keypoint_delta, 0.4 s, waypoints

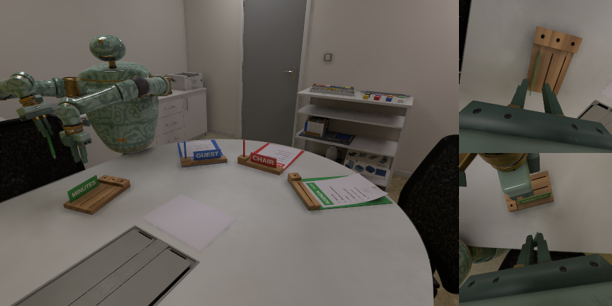R -754 359 1030, 29 95 -10, -34 0 -94, 9. L -614 459 987, 0 100 -1, 94 0 -34, 30. Base. Camera 632, 0 40 92, 100 0 0

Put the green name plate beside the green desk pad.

R463502498495500492501500508 L495500500498500499498500499 B500500500
